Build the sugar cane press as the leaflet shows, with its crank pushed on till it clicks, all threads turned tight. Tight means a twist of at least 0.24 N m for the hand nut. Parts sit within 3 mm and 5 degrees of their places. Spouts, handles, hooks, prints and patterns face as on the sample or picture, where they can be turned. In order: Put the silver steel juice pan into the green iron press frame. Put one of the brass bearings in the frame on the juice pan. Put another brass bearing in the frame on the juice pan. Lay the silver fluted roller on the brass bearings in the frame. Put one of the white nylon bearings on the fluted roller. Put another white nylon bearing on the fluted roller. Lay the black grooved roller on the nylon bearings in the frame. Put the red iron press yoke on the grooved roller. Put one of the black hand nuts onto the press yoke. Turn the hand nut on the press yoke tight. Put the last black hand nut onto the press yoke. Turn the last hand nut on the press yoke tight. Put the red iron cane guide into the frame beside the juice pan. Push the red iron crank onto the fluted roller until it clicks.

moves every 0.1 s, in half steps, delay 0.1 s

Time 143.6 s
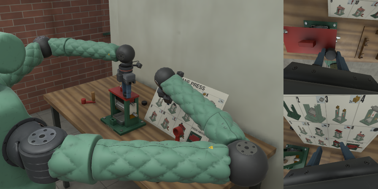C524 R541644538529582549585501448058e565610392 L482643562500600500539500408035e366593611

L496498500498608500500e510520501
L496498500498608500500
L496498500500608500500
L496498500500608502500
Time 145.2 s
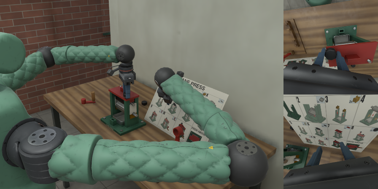C524 R541644538529582549585501448058e565610392 L483644562500600500478500598035e368607613

L496498500500542500500
hold
hold
L496498500500500500500
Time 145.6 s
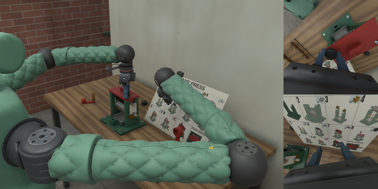C524 R541643538529582549585501448058e565610392 L483644562500600500517500599035e368609613

hold
hold
hold
L496498500500498500512
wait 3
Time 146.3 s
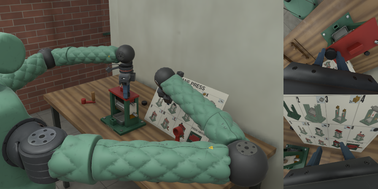C524 R541644538529582549585501448058e565610392 L482644562500600500517500599036e368609613

hold
L498496498500486500500
L498496498500468500500
L498496498500440500500
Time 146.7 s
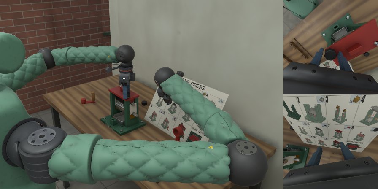C524 R541643538529582549585501448058e565610392 L482644562500600500512500599047e368609613

L498496500500410500500
L496496500502394500500
L496498500502392500500
L498498500500394500500e504490498
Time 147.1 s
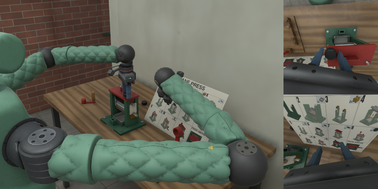C524 R541644538529582549585501448058e565610392 L482643562499600500453500588047e368607613

L498498500500392500500
L496496500500394498500
L496498498500394498500
L496496500500392500500
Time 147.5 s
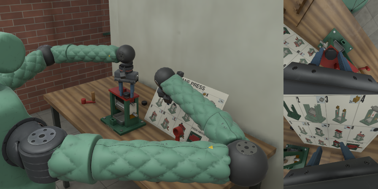C524 R541644538529582549585501448058e565610392 L482644562500600500403500526047e368604612

L498496500500392500500e506488497
L498498500500394500500
L496496500500394500500
L496496500502390500500
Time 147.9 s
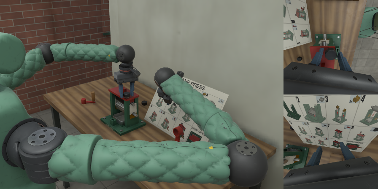C524 R541644538529582549585501448058e565610392 L482644562499600500415499447047e367601612

L496498500502392500500e506486497
L498498498500392498500
L498496498500392498500
L496496500500392500500
